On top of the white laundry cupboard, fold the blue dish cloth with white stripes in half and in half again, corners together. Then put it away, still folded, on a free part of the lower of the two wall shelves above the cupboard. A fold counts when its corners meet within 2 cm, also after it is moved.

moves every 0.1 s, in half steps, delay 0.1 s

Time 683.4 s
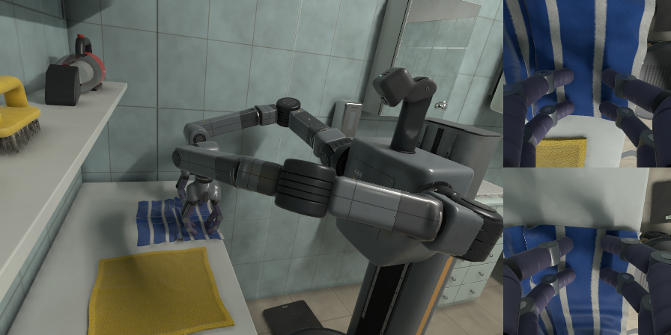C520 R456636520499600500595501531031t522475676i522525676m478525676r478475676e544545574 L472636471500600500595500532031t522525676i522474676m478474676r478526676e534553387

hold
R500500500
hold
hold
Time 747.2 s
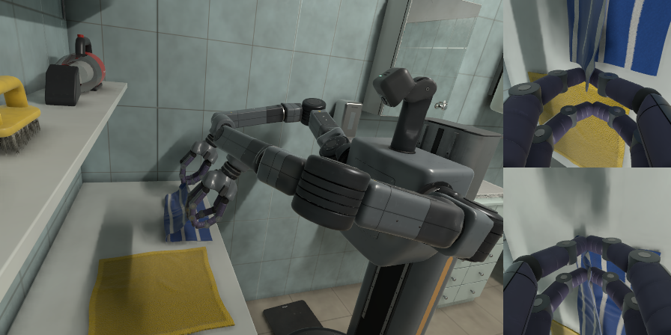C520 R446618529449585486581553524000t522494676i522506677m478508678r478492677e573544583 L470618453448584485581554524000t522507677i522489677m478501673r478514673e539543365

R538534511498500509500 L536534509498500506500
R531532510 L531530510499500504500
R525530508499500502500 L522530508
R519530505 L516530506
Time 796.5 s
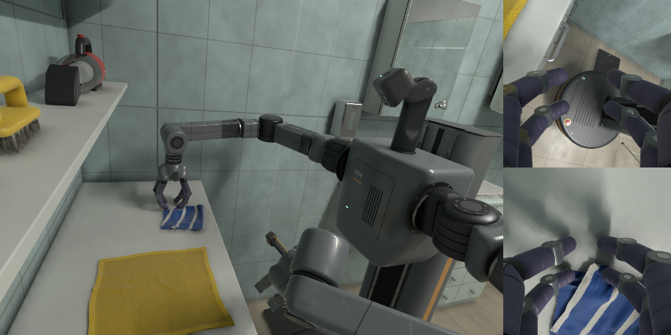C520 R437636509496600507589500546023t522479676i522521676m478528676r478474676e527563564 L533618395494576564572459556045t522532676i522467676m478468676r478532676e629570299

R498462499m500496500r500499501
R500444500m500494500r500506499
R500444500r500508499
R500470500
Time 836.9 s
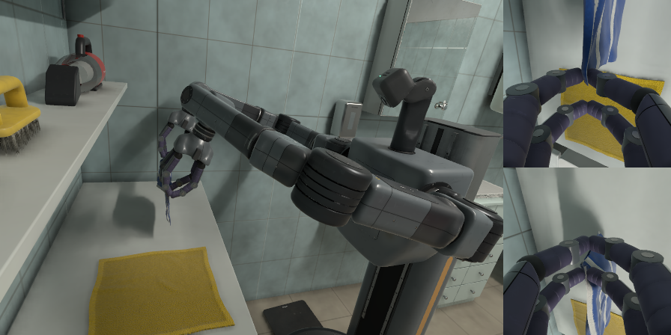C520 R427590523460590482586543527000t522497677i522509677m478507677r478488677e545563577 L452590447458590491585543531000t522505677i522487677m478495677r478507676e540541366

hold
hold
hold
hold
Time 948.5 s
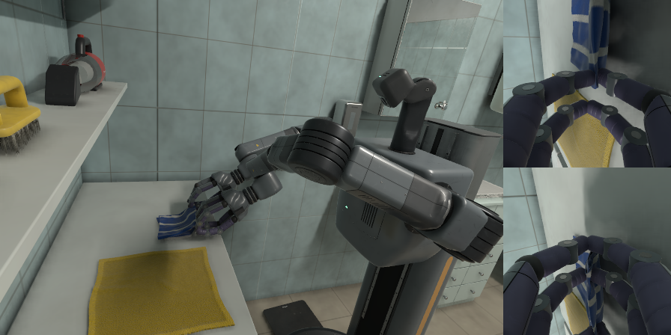C520 R459629499420554472552584515000t522495677i522507677m478511676r478491677e587564586 L472628462420554475550584520000t522517678i522501671m478495677r478507677e540534391

hold
hold
hold
hold
R509506502 L506504502
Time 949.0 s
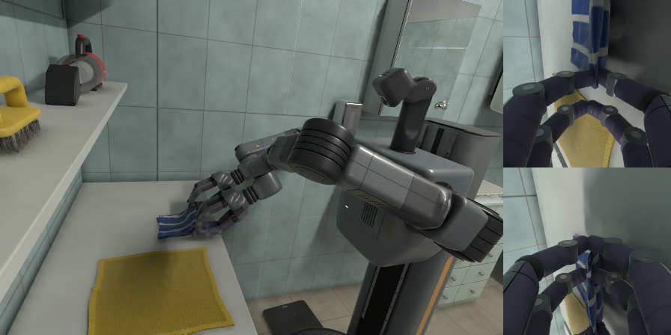C520 R459629499420554472552584515000t522495677i522507677m478511676r478491677e588565586 L472628462420554475550584520000t522517678i522501671m478495677r478507677e539534391

R516512506501500498500 L512506502501502498500
R518512507 L515508504
R516510506500500497500 L513506503501500498500
R510508503
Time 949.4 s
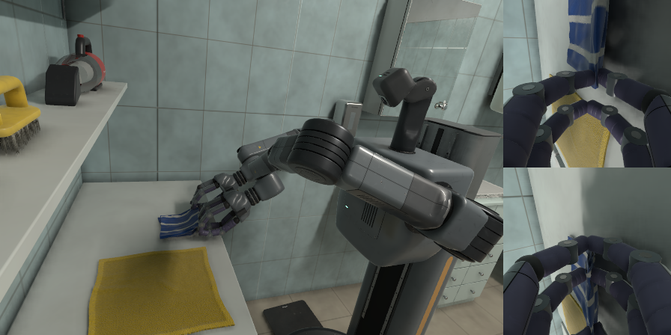C520 R462631500421555472553584515000t522495677i522507677m478511676r478491677e590565586 L474630462420555476551584520000t522517678i522501671m478495677r478507677e539534391

hold
hold
hold
hold
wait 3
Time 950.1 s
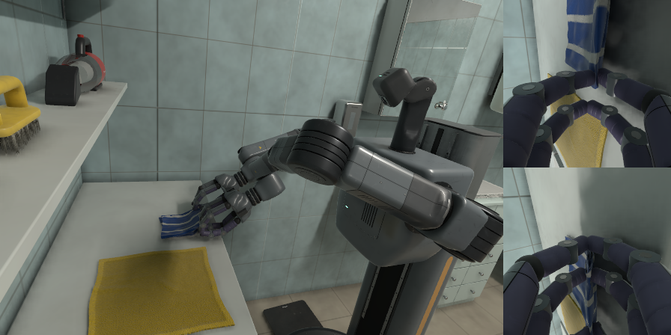C520 R463632500421555472553583515000t522495677i522507677m478511676r478491677e591564586 L475630462420555476552583520000t522517678i522501671m478495677r478507677e539535391

hold
hold
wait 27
R500498500
R500494500t500518489i500471482m500472485r500528483
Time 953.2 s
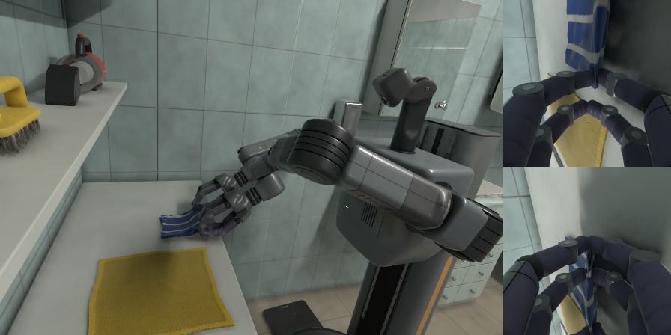C520 R463632500421555472553583515000t522495677i522507677m478511676r478491677e591564586 L475630462420555476552583520000t522517678i522501671m478495677r478507677e539535391

R500492500t500496496i500497494m500496495r500503494
R502490501501500498500t500480499i500520498m500517499r500481498
R511480512503500497500t500475500i500525500m500523501r500477499
R521470522505500491500m500524502r500476501
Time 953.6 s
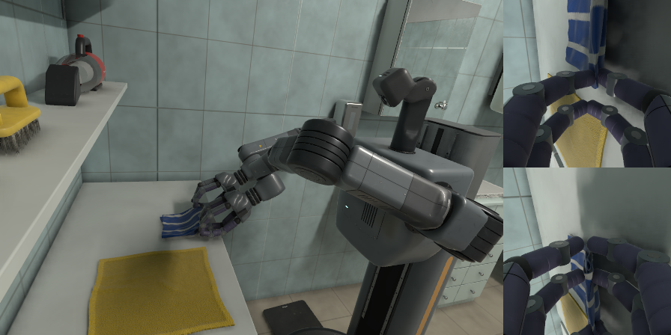C520 R463630501422556472554583515014t522482675i522515674m478517674r478483674e592564586 L475630462420555476552583520000t522517678i522501671m478495677r478507677e539535391

R512462520508498481500m500511501r500489501
R495460512510498472500m500503500r500497500
R482464506511500468500m500499500
R476466501514500467500r500501500
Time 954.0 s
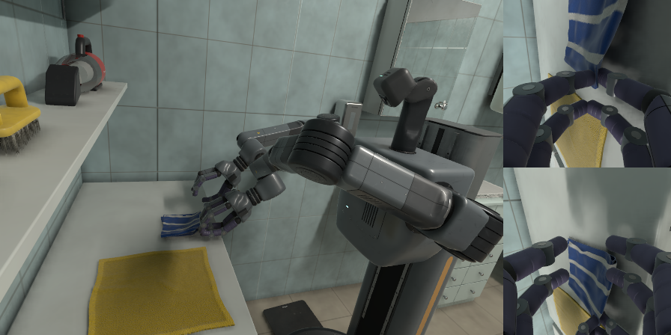C520 R466623505430567476564574520044t522468676i522532676m478533676r478467676e593558585 L475630462420555476551583520000t522517678i522501671m478495677r478507677e539535391

R477466499514498467500
R476468498512498466500
R463480488512500466500
R449494474512500466500
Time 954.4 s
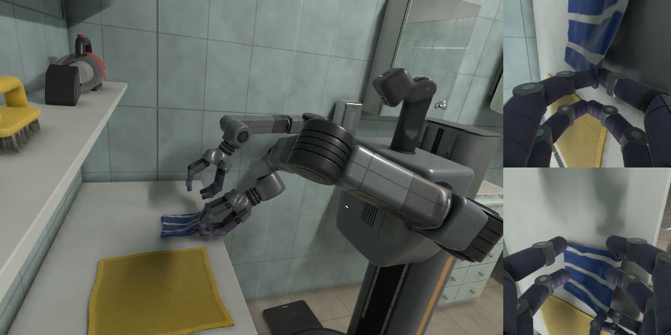C520 R461616505450585483580553527044t522468676i522532676m478533676r478467676e575560585 L475630462420555476552583520000t522517678i522501671m478495677r478507677e539535391

R443506463514502467500
R441512459513502469500
R439514457511500471500
R439514457513500469500e379514423 Le500502500
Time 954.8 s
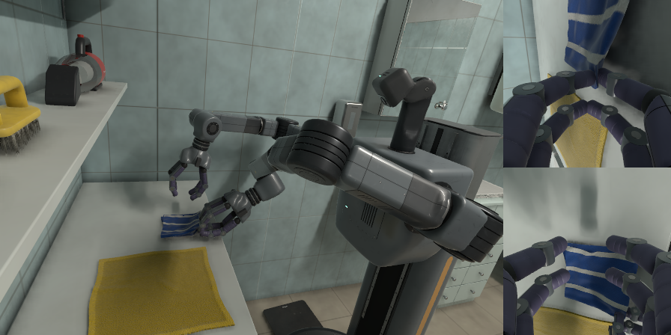C520 R449618497476597492592525531044t522468676i522532676m478533676r478468676e545566577 L475630462420555476552583520000t522517678i522501671m478495677r478507677e539535391

R436514458513500469500e384500412
R435512456513500469500e394496402
R456510469508502478500e429496426
R482504488504502493500
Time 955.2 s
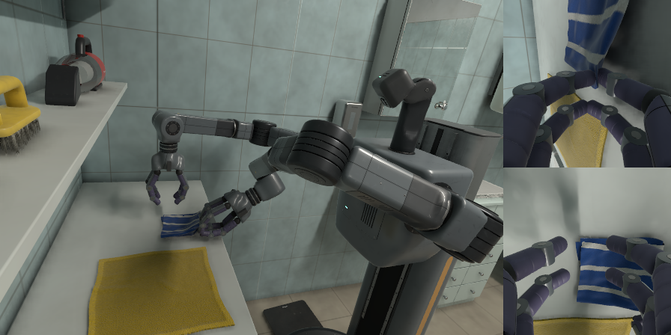C520 R436621488501600500595499532044t522468676i522532676m478533676r478468676e519568557 L475630462420555476552583520000t522517678i522501671m478495677r478507677e539535391

hold
hold
hold
hold
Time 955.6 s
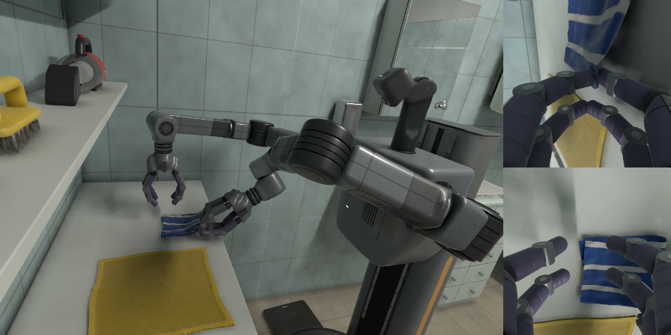C520 R436621488502600501595497532044t522468676i522532676m478533676r478468676e516567553 L475630463420555476552583520000t522517678i522501671m478495677r478507677e539535391

hold
R498500499
hold
hold
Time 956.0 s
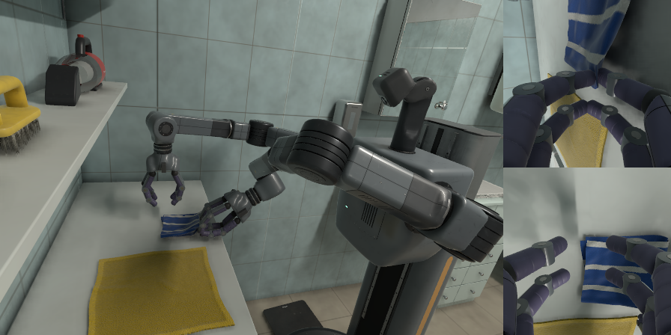C520 R435621488502600501595498532044t522468676i522532676m478533676r478468676e516567553 L475630462420555476552583520000t522517678i522501671m478495677r478507677e539535391

R507506488t500501500i500498500m500499500r500501500
R515510476501500498500t500509500i500490500m500490500r500509500
R517510473t500511500i500488500m500488500r500511500
R517508473501500496500t500511500i500488500m500488500r500511500
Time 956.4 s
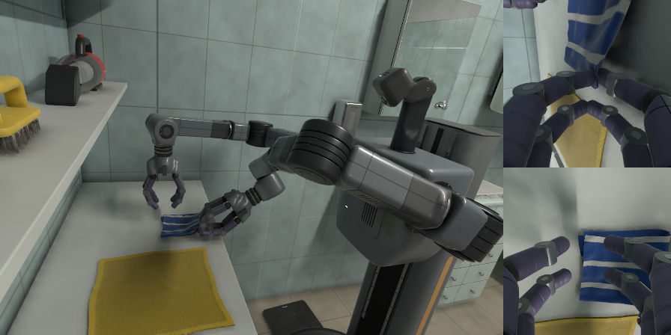C520 R437623484503600501595497532034t522474676i522527676m478528676r478472676e515568552 L475630463420555476552583520000t522517678i522501671m478495677r478507677e539535391

R517510473t500511500i500489500m500488500r500511500
R517510473t500504500i500495500m500495500r500504500
R517510473501500498500t500504500i500496500m500495500r500504500
R517510473501500496500i500497499m500498499
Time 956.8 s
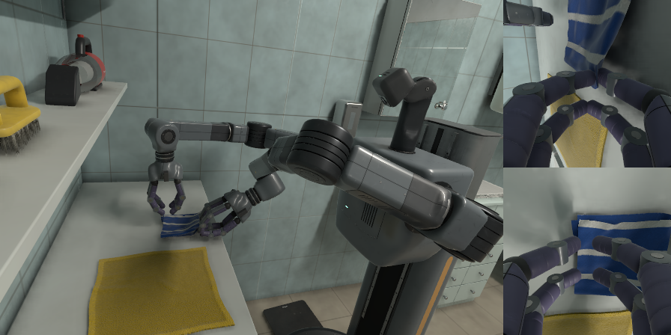C520 R441625479505600502595495532012t522484676i522516676m478516676r478482676e514569551 L475630462420555476552583520000t522517678i522501671m478495677r478507677e539535391

R517510473t500507498i500490496m500490496r500510497
R517510473500500497500t500501499i500497499m500498499r500502499
R519510474500500497500t500505498i500492497m500492497r500508497
R518510476t500498501i500504502m500504502r500498502
